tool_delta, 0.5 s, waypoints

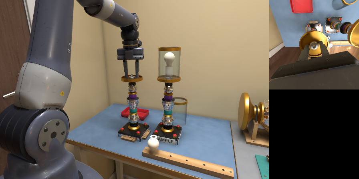R -18 160 745, 1 100 0, 98 -1 -17, 37. Base. Camera 458, -1 29 96, 100 4 0

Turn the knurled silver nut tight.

R500500500500500382500 B500500500
